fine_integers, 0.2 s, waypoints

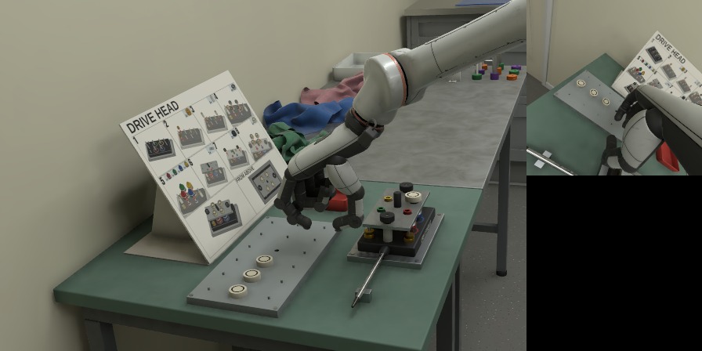R 525 -237 74, -3 -1 -100, 96 -28 -3, 21, tips 24 37 154, 24 96 157, 9 62 105, -14 57 93, -31 56 84. Base. Camera 444 875 599, 15 -93 -35, -99 -12 -9
52520,-23674,7396,-25024,-18819,494,2096,2385,3664,15448,2394,9630,15651,922,6150,10476,-1433,5750,9330,-3091,5616,8384,0,0,0

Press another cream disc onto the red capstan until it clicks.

56674,-20533,5959,-24138,-20008,166,2159,2374,3671,15448,2391,9598,15644,923,6205,10434,-1436,5692,9365,-2993,5523,8455,-8,-14,-9
